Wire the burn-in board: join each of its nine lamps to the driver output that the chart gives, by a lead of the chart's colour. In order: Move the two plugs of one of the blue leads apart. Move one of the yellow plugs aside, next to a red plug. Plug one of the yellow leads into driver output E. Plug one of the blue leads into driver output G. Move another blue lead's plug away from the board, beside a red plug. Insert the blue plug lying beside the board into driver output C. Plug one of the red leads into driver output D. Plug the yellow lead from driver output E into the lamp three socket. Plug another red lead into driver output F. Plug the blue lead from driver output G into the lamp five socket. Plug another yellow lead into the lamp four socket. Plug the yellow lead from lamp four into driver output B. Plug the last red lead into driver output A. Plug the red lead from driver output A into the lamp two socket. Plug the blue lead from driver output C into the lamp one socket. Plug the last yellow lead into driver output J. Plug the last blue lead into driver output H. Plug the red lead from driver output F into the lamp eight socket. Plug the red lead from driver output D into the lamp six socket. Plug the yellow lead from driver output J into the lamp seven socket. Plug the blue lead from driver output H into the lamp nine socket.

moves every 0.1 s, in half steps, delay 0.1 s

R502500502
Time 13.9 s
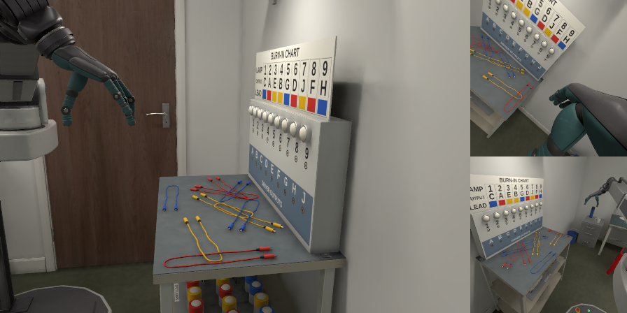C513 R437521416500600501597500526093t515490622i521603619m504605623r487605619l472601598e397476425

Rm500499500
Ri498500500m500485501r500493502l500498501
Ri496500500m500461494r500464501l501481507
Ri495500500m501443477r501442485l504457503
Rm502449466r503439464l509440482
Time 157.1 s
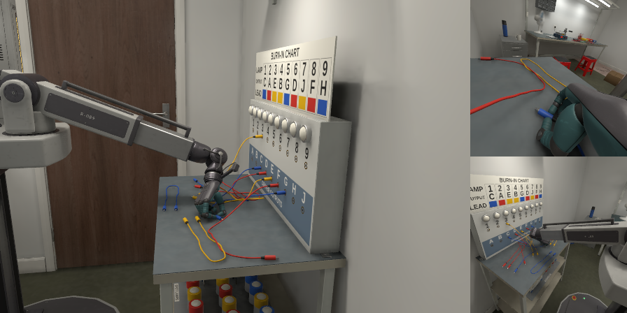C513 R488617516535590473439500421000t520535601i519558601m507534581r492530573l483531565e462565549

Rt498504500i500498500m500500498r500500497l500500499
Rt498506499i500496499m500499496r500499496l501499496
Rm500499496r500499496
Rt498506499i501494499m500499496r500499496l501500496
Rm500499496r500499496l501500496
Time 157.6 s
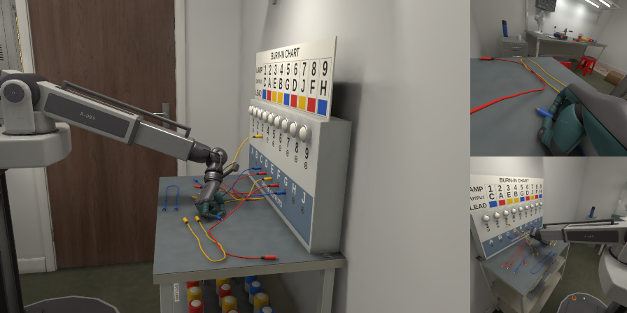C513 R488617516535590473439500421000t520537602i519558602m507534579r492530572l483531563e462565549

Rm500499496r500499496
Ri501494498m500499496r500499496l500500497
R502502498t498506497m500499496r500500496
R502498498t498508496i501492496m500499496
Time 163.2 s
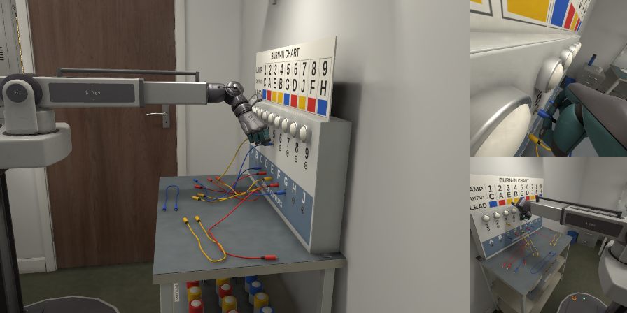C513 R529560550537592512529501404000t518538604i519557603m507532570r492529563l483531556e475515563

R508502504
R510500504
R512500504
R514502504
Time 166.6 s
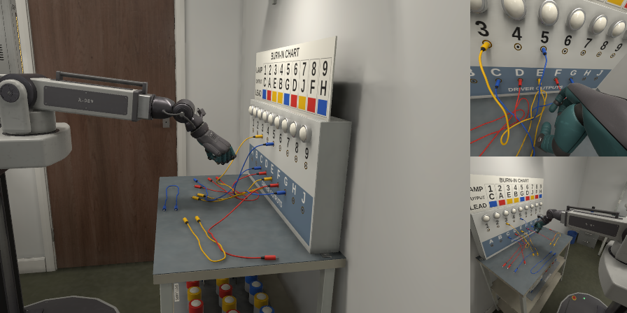C513 R489577547503590543595511470008t517529604i518567605m506536586r491532578l482532570e435527530

R463556523502422494500
R461556523504422494500
R459558525504422496500
R459560527506422496500
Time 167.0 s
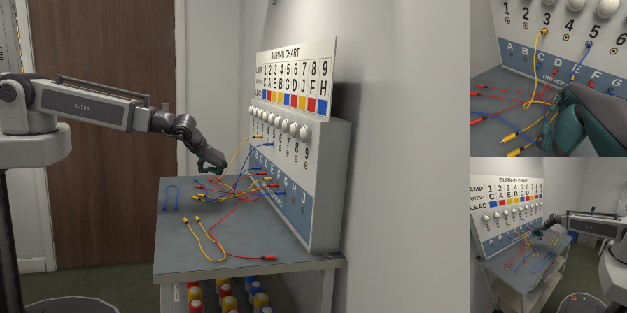C513 R479588552484591538596506526008t517529604i518567605m506536586r491532578l482532570e437537523

R459562529508422498500
R465568525506432500500
R471572519504446500500
R482566513504464502500
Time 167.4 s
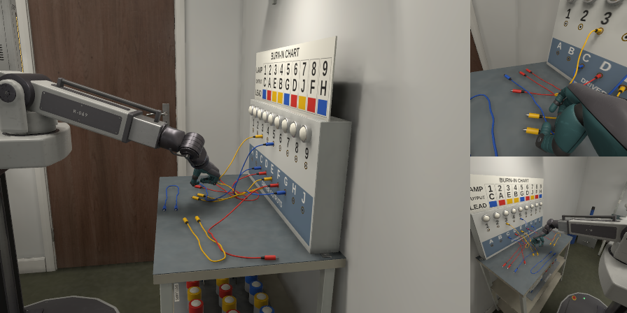C513 R470601557469590529570501571008t517529604i518567605m506536586r491532578l482532570e445549521

R492554506502482502500
R498534502
hold
R502502500
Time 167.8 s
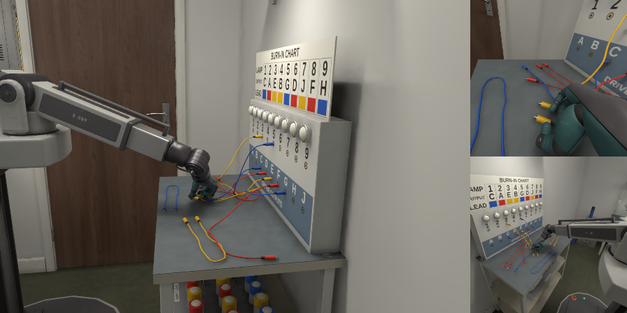C513 R467612559464590525557500582008t517529604i518567605m506536586r491532578l482532570e448559522

hold
R502502500
R502510502
R502518504t500501500i500499500
R502524502t500503499i500497499r500499499l501500500
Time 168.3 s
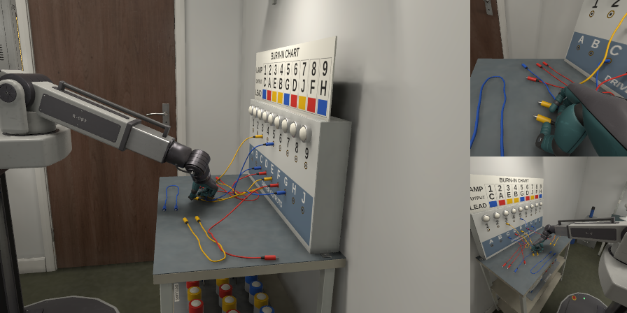C513 R467613559464590525557500582008t517529604i518567605m506536586r491532578l482532570e449560522

R502526500t500501500i500499500l500501501
R502522500500498500500i500498499
R500522498t500506498i501494498m500500498r500500498l500500499
R500516498t501513495i502487494m500498496r500499496l501499496
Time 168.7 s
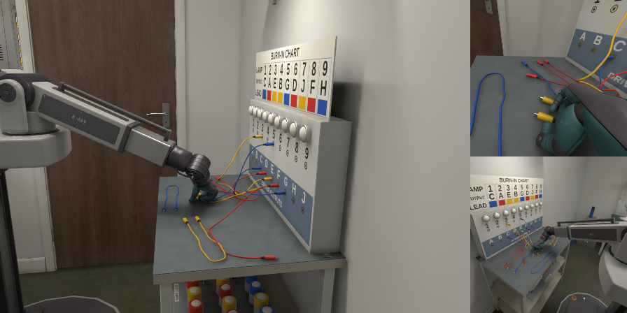C513 R467617559464590525557500582005t518530603i518565604m506536586r491531578l482532570e449563523

R500512498t502520492i504481490m500498496r500499496l502499496
Ri503486492m500498496r500499496l502500496
Rt500513496i502491496m500498496r500499496l502500496
R500510504t499509498i501495500m500499496r500499496l501499496
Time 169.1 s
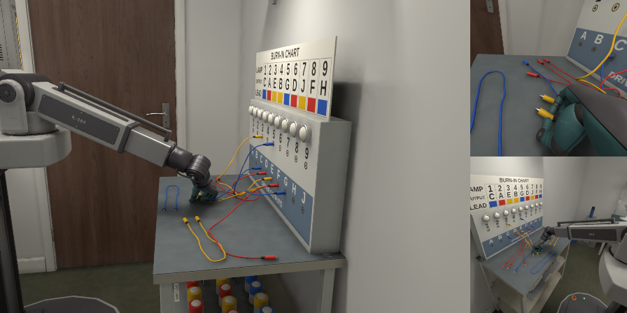C513 R467617559464590524556500583000t520535601i520556600m506534582r492530574l483531566e449564522

Rt498505499i500499501m500499496r500499496l501499496
Rt497501502i498501502m500499496r500499496l500499496
Rm500500496r500499496l500500498
Rm500501500r500501499l500501502
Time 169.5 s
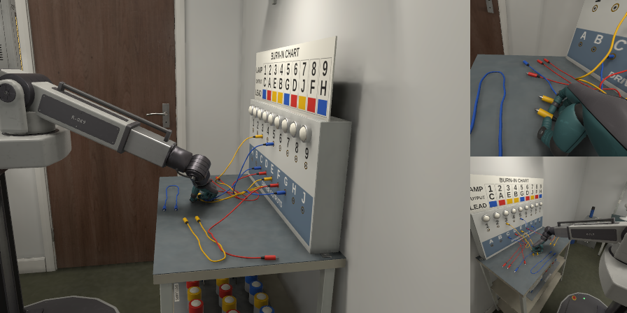C513 R467617558464590524556500583000t520537602i520558602m507532577r492529570l484531561e449563522

Ri500500501m500502504r500501502l500501506
Rm500502507r500501504l500501507
Rm500502506r499501504l500501506
Rt498500501m500501505r499501503
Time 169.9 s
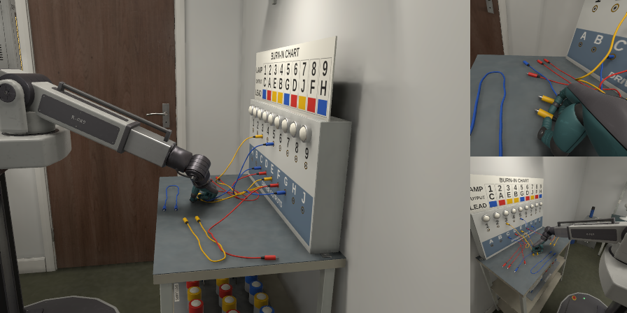C513 R467617559464590525556500583000t520537603i519559603m507534579r492530572l483531564e449563522

Rt498502500i500498500
Rt499505498i501495498m500500499r500499497l500500499
Rt499508497i501493497m500498496r500499496l501499496
R502510504r500499496
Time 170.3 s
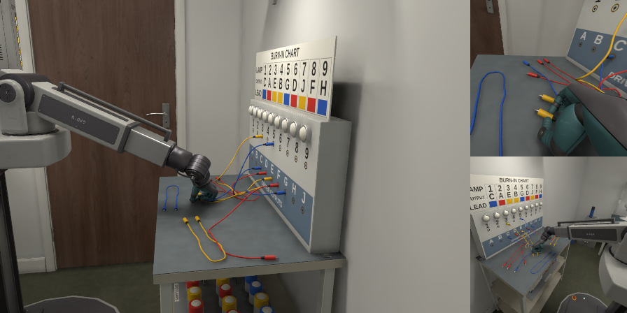C513 R467617559464590525556500583000t520537603i519558603m507534583r491531575l482532567e449563522

Rm500499496r500499496l501500496
Rm500499496r500499496l501500496
Rm500499496r500499496l501500496
Rm500499496r500499496l501500497
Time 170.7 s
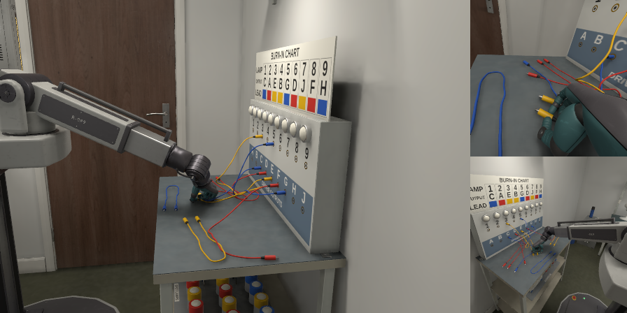C513 R467617559464590524556500583000t520537603i519558603m507533578r491529570l483531561e450563523

Rm500499496r500500496l500500497
R502500500m500500496r500500496
R502498502t499510496i502491496
R500494502t499510495i502491495m500501498r500500497
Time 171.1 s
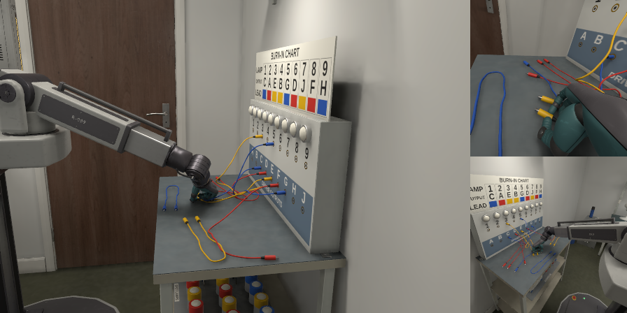C513 R467617559464590524556500583000t520537603i519558603m507532573r492529566l483531557e449563522

R500484502t500511494i502490494m500501498
R500474502t500509495i500492495
R502478500t500506497i499495498
R502490500t500505497i500496498
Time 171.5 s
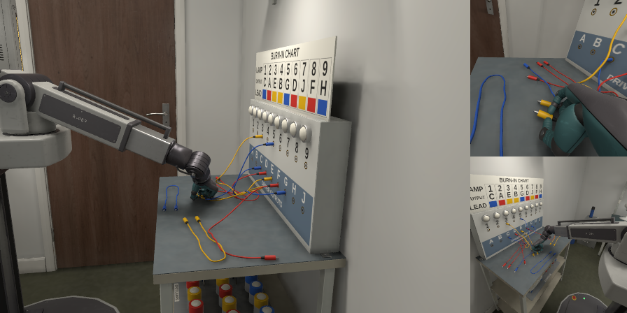C513 R467613559464590524556500583000t518537604i520557603m507533570r492528564l483531556e449560523

Rl501500501
hold
hold
R500498498
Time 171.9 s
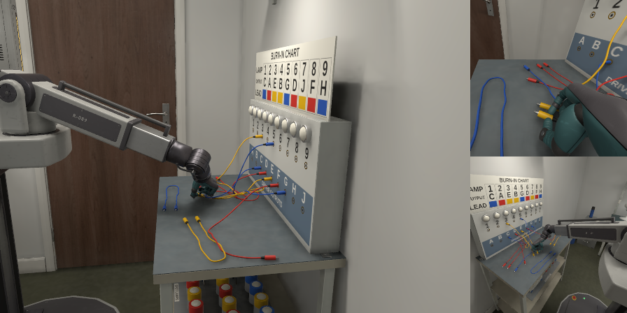C513 R467612559464590524556500583000t517537604i519558603m507533570r492528564l483531556e449559523

R502478498500502500500t501508495i501493496m500500501r500501499
R504456500500506502500t501509495i501492496
R512434502502516502500i502492495m500499500
R520424501502526502500m500500499r500500498
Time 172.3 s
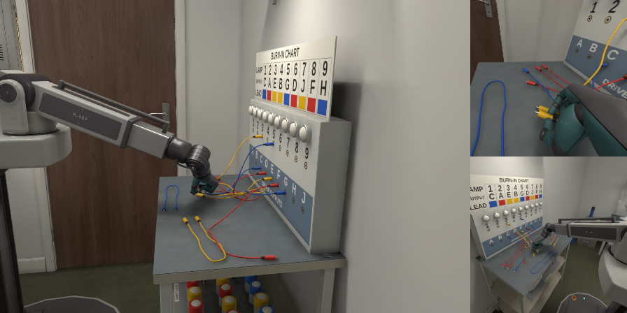C513 R467607559464590525558500581000t517537604i519557603m507533571r492529565l483531556e448555523

R530428503504542504500t502510494
R538440505506554504500t502512493i501491495
R542452505506560504500t502514492i501489494
R544460505506562502500t502516490i502488492
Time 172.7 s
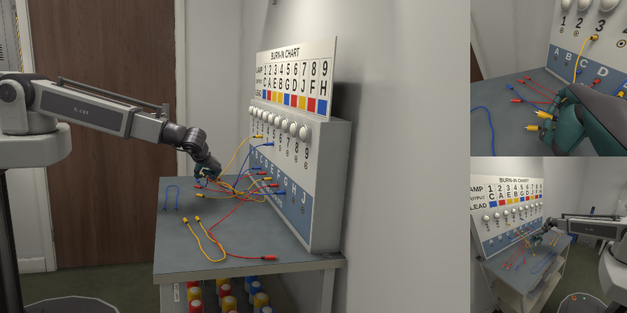C513 R473592560471588537578500562000t517537604i520557603m507533570r492529564l483531556e444543523

R544464507504562502500t503517488i503486491
R542466507504562500500t503519486i503485489
R542468507504562500500t503520486
R542468505504562500500
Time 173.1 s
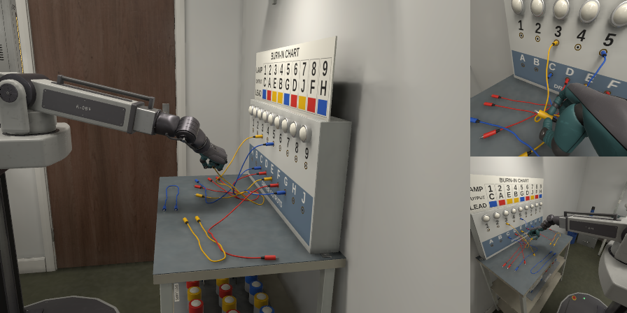C513 R483584562488586549597501522000t518537605i519556603m507533570r492529564l483531556e438537528

R540468507504562498500
R540470507504562498500
R540470509504562498500
R540470509504562498500
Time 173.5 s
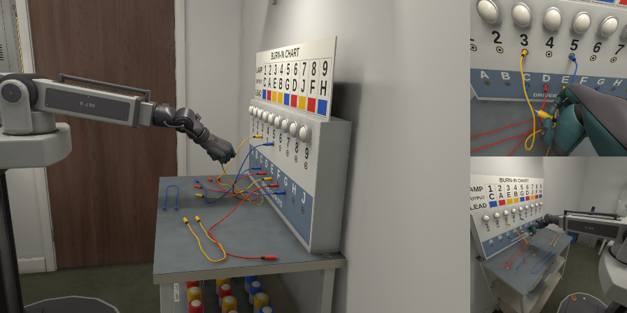C513 R492577563510585552598501478000t517538605i519556603m507533570r492529564l483531556e434532537

R540470509502562496500
R542468509502564496500
R542470509502564496500
R542470509502562496500
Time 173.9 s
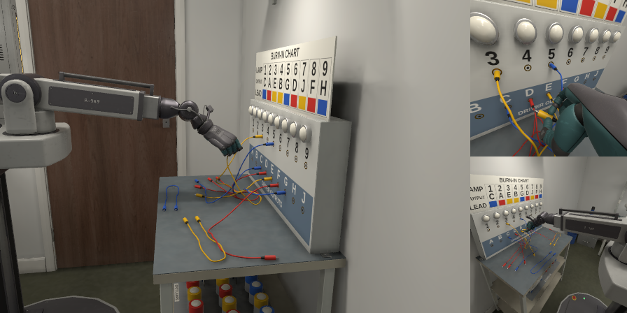C513 R501571564533583544578501438000t517538605i519556603m507533570r492529564l483531556e436527551

R544470509502562494500
R546472508502560494500
R552474510502554494500
R556478510500546496500
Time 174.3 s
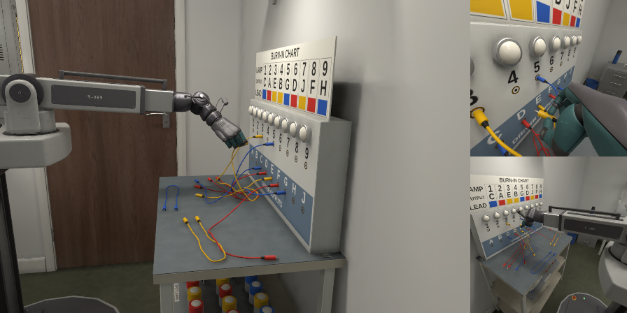C513 R510564565552581526544501410000t517538605i519556603m507533570r492529564l483531556e446523567

R556488510500530498500
R548494508500516498500
R528498505
Rt502516489i502489493
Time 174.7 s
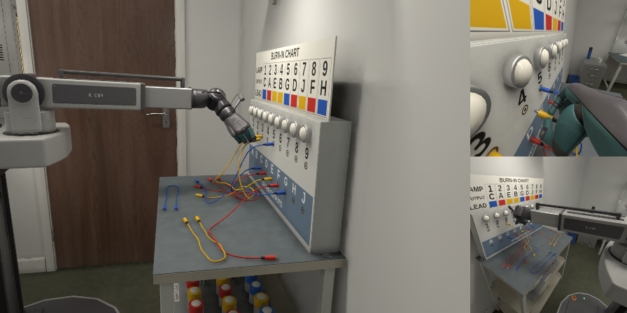C513 R521561567559580514522501402000t517538605i519556603m507533570r492529564l483531556e460521577

Rt502511492i502493496m500499499r500500498l500500499
Rt502510493i501494497m500500499
R502500498l500500501
hold
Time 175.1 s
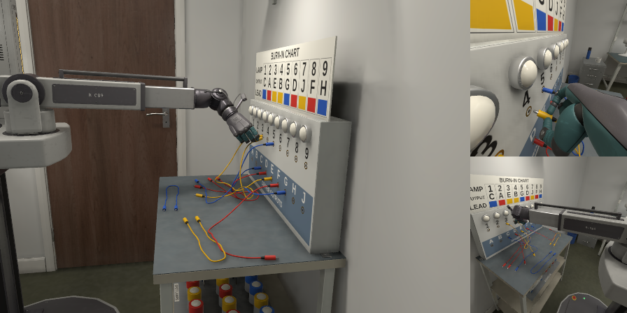C513 R522561568559580513521500402000t518538605i521557603m507532569r492529563l483531555e461521578

hold
hold
R502500498500500502500
R504502500496500512500
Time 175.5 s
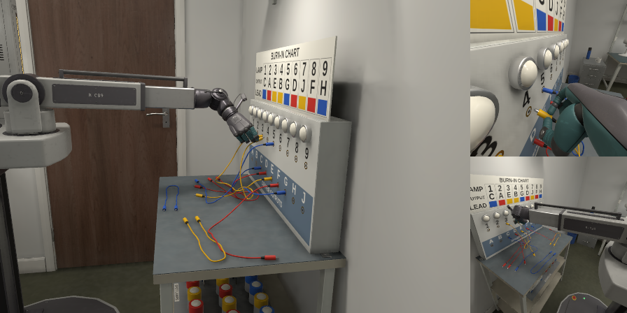C513 R522560568559580513521500402000t518538604i520557603m507532569r492529563l483531556e461521578

R506504502495502522500
R510504504495502526500
R510504502495500524500
R506502500497500516500
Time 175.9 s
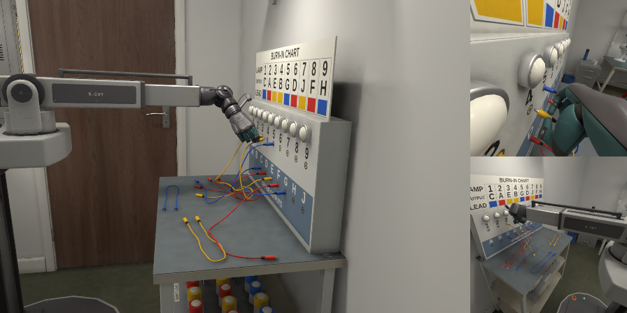C513 R523561568549587510520500402000t518538604i520557603m507532569r492529563l483531556e467519580

hold
hold
hold
hold
R504500500
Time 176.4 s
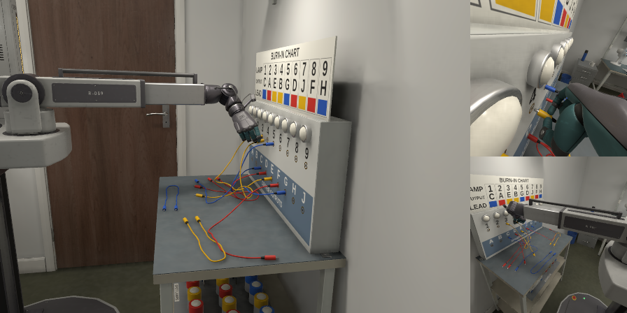C513 R523562568542590509520500402000t518538604i520557603m507532569r492529563l483531556e470517581

R506500500
R506498500
R506498500
R506500500
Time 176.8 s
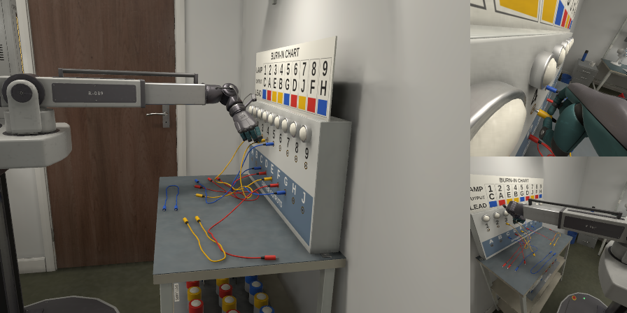C513 R524562568542590509520500402000t518538604i520557603m507532569r492529563l483531556e471517581

R508500500
R508500500t501510493i501492495m500500501l501500501
R508500500t501511493i501491495
R506500500t502513491i502489493
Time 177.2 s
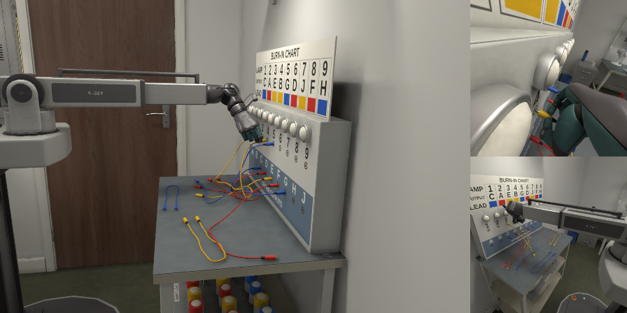C513 R525562568542590509520500402000t517538604i519557603m507532570r492529563l483531556e472517581

Rt503515489i503488492
Rt503517488i503486490
Rt503519486i503484489
R502500500t503521484i504483487
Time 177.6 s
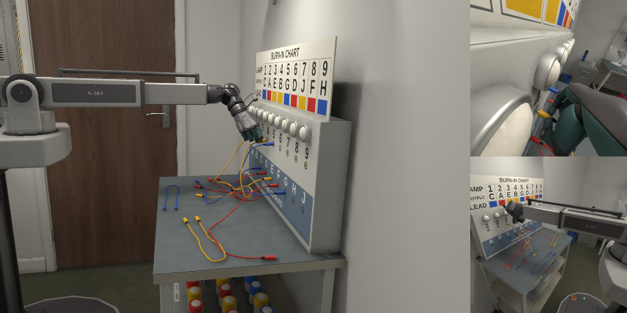C513 R525562568542590509520500402000t517538604i519557603m507532570r493529563l483531556e472517581

R494498498500500496500
R484498497502498490500
R482498495503498484500t503517488i503486491m500500499l501500500
R488496496505498478500t502512491i502490494
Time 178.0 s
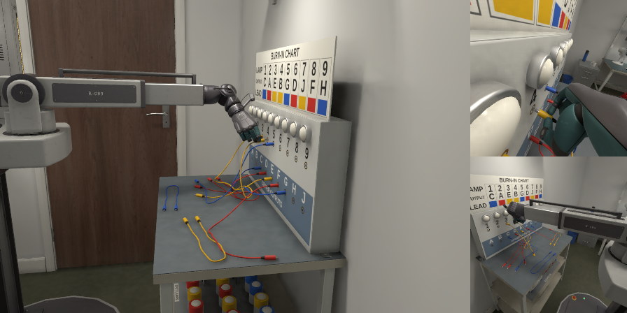C513 R523561568547588510521500402000t517538604i519557603m507532570r493529563l483531556e469518580

R496496498503500478500t502510493i502492496
R498498500503500482500
Ri501492495
hold
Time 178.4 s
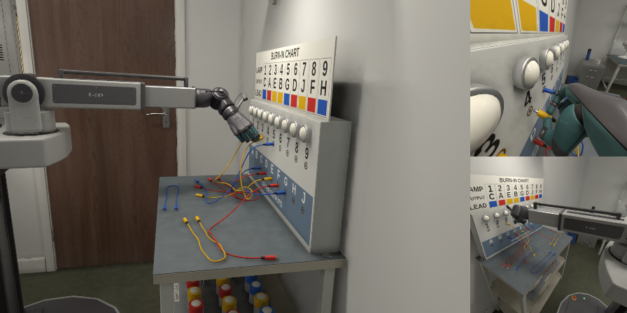C513 R522560568559580512521499402000t518538604i521557604m507532569r493529563l483531556e462521579

hold
hold
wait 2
R504502498498498512500
R508504498495496522500
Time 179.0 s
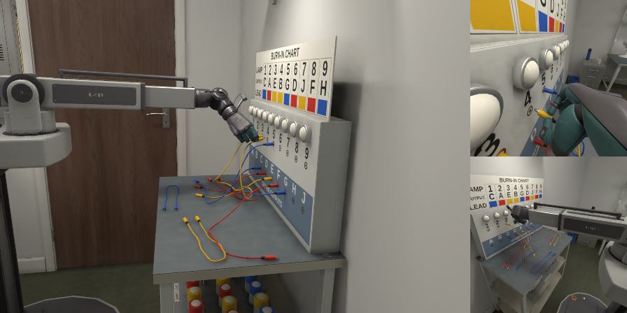C513 R522560568558580512522499402000t518538604i519557604m507532569r493529563l483531556e461521579

R510504498495496528500
R508504498495496528500
R506502498497496518500
hold
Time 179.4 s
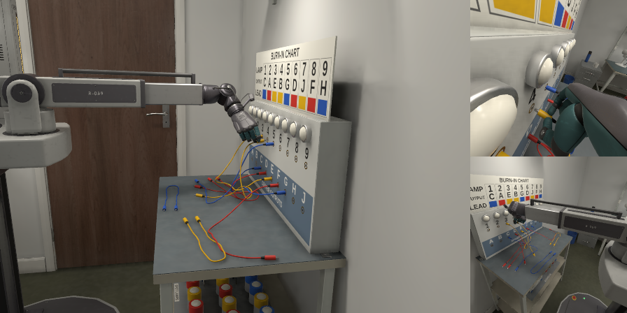C513 R523561568542590511525500403000t518538604i519557604m507532569r493529563l483531556e468517579

hold
hold
R502498502
R504498502
R506498502
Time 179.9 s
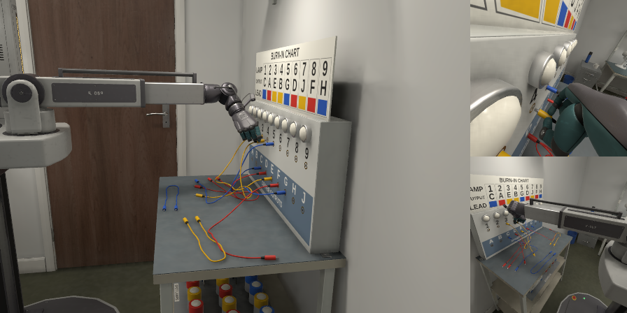C513 R523561568540591511525500403000t518538604i519557604m507532569r493529563l483531556e470517579

R506500500
R506500500
R506500500
R508498500
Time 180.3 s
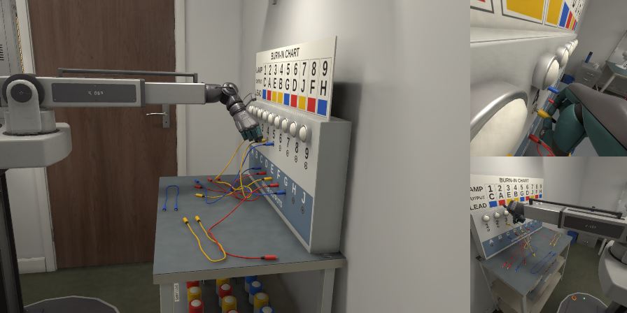C513 R524561569540591511525500403000t518538604i519557604m507532569r493529563l483531556e471517580

R508498500
Rt501512492i502490493m500500501l500500501
Rt502514491i503488492
Rt502516489i502486490
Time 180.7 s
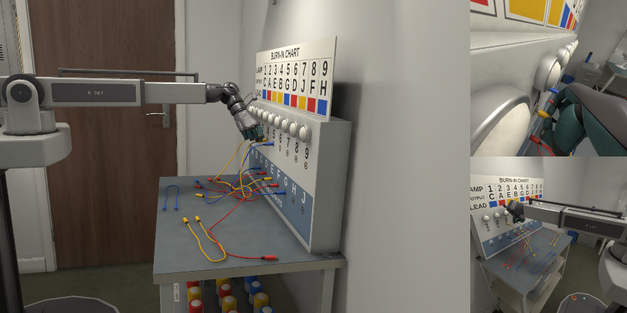C513 R525561568541591511525500403000t517538604i521557604m507532570r493529563l483531556e471516580

Rt503518487i502484488l501500501
Rt503514491i502488492m500500499l501500500
Rt503516489i502487490
R504500502t503518487i503485488l501500501
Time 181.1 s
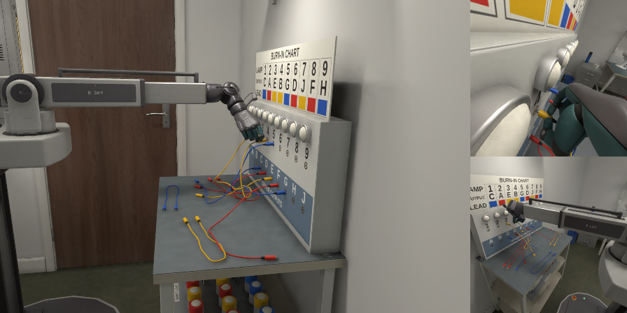C513 R525561568541591511525500403000t517538605i520557604m507532570r493529563l483531556e472516580

Rt503520485i503483486
R504498502t504522483i504481485m500500501
R504496502
R506496502
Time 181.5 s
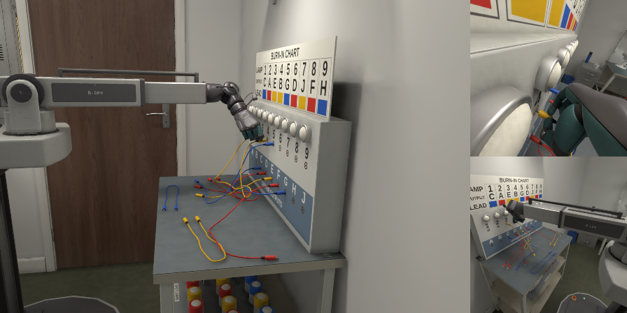C513 R525561569541591511525500403000t517538605i519557603m507532569r493529563l483531556e472516580

R508498502
R510500504
R514500504
R516502503498500500500
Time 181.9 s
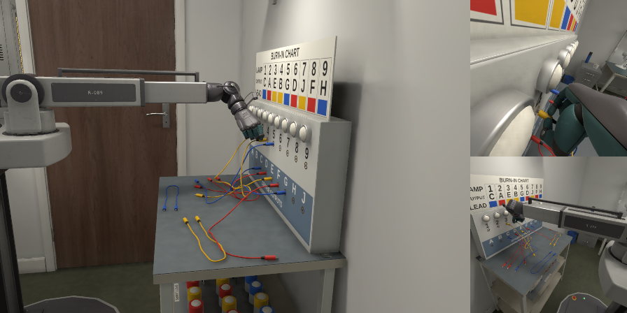C513 R526560569540591511525500403000t517538605i519557603m507532570r493529563l483531556e472516580

R518502503
R518504503
R518504503
hold
